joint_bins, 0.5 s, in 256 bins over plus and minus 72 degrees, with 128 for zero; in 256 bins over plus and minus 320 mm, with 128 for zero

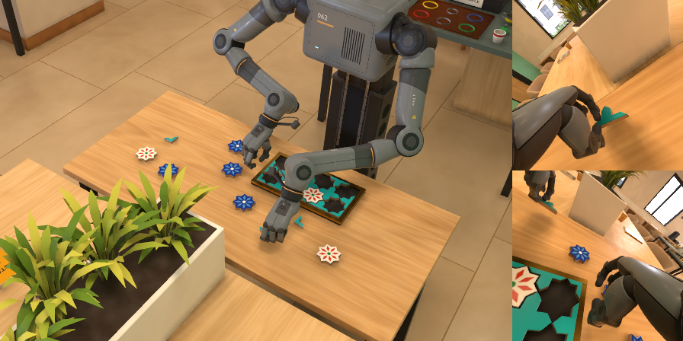R joints 16 48 -71 125 -8 -83 98, 408 -100 54, 2 5 -100, 97 -26 1, 11, tips 17 28 108, 26 66 109, 6 44 75, -13 40 67. L joints 26 23 -41 84 4 -64 54, 638 131 52, 1 0 -100, -99 -11 -1, 0, tips 17 -36 107, 25 -56 109, 6 -44 69, -13 -40 61. Torso joints 736. Base. Camera 1611 748 1364, -60 -43 -67, -60 80 3

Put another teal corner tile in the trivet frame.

114 139 151 129 139 113 153 19 128 128 128 128 127 128 128 128 128 128 128 128 98 134 122 170 107 110 141 0 128 128 128 128 128 128 128 128 127 128 128 127 128 128 128 128
